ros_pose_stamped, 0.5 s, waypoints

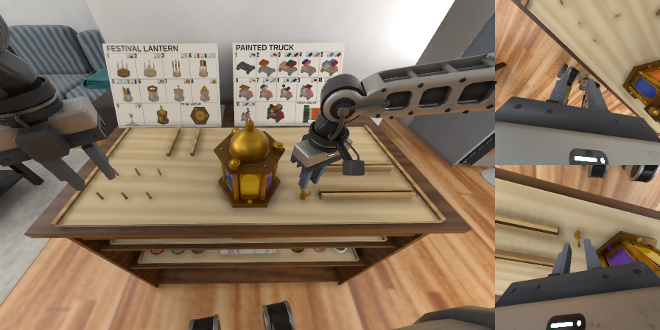R 371 -205 85, 0 0 -100, -30 96 0, 25. L 358 216 194, 0 0 -100, 37 -93 0, 36. Base. Head -9 46. Camera 120 -13 428, 69 -11 -72, -16 -99 0
right_pose: {position: {x: 0.3712, y: -0.2052, z: 0.0854}, orientation: {x: -0.150, y: 0.989, z: 0.001, w: 0.002}}
right_gripper: {position: 0.0249}
left_pose: {position: {x: 0.3582, y: 0.2161, z: 0.1940}, orientation: {x: 0.982, y: 0.187, z: -0.001, w: 0.000}}
left_gripper: {position: 0.0356}
base: {forward: 0.0000, left: 0.0000, turn_left: 0.000}
head: {pan: -0.158, tilt: 0.800}

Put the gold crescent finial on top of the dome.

right_pose: {position: {x: 0.3703, y: -0.2050, z: 0.0448}, orientation: {x: -0.149, y: 0.989, z: 0.001, w: 0.002}}
left_pose: {position: {x: 0.3582, y: 0.2157, z: 0.1941}, orientation: {x: 0.983, y: 0.186, z: -0.002, w: -0.003}}
